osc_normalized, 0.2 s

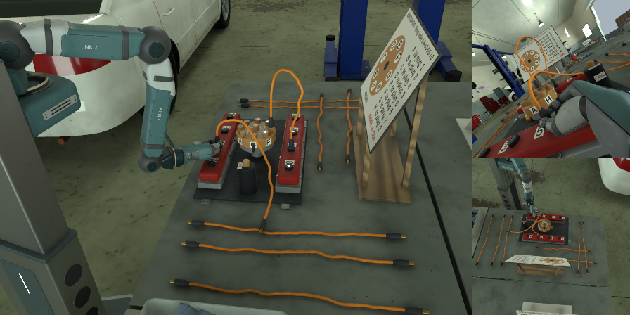R 444 -311 936, 97 -10 -23, -8 -99 9, 3, tips 18 34 124, 17 58 125, 7 45 63. Base. Camera -604 -921 1660, 74 39 -55, 42 -91 -7

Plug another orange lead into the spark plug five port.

[0.000, 0.000, 0.000, 0.000, 0.000, 0.000, 1.00, 0.000, 0.000, 0.000, 0.000, 0.000, 0.000, 0.000, 0.000, 0.000, 0.000, 0.000, 0.000]
